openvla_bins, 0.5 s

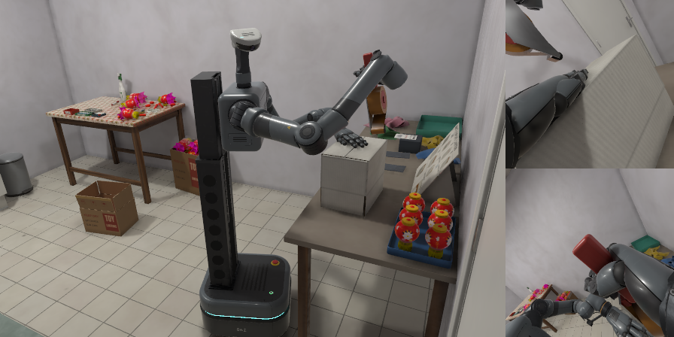R 405 -373 1465, -69 1 73, 64 -46 61, 0, tips 17 45 119, 24 36 76, 6 33 77, -12 27 77. L 413 -66 1654, 23 97 0, -35 8 93, 27, tips 53 -105 74, 33 -143 96, 6 -153 101, -22 -144 97. Base. Camera 820, -5 -91 -40

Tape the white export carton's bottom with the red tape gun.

146 101 143 145 121 148 1 128 128 128 128 128 128 128 128 128 128 128 128 128 128 128 128 128 128 32 128 128 128 128 128 128 128 128 128 128 131 130 128 128 128
